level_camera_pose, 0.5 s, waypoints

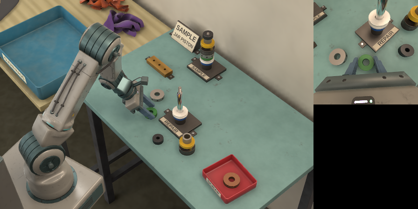R -75 1433 1313, 58 81 2, 1 2 -100, 47. Camera 1455, -3 73 68, 100 4 0
R481858578558581502501502400047

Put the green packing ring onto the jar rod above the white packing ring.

R481841578559581501501501400037
